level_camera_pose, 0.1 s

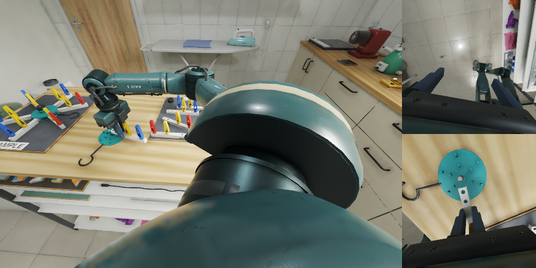R -307 416 425, -1 100 1, 33 0 94, 15. L -374 294 -258, 0 100 0, 43 0 90, 110. Base. Head -65 45. Camera 459, 0 70 71, 100 0 0
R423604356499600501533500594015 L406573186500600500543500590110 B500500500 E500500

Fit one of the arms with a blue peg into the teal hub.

R424606356499600501533500594000
